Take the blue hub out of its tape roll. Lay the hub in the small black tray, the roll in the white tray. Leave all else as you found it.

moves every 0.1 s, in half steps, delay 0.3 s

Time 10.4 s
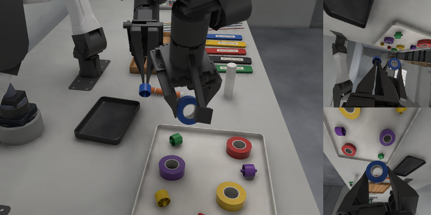C534 R514586374498594533405509469051 L489582397497552414600504499005

R525526492467476488500 L448528522540498500500
R527526495467476488500 L450532521540496500500
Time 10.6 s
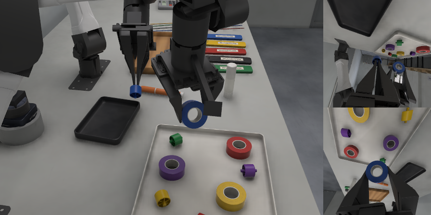C534 R517588374499598522409508460051 L483584399498562422600504500005

R525530496467476488500 L454536519540496500500
R522534495468476490500 L459540516538498499500
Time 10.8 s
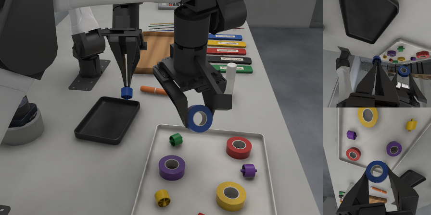C534 R519591373502599511413507452051 L478587401498572431600503500005

R516540496478484493500 L471546513525498501500
R508544498 L483546506
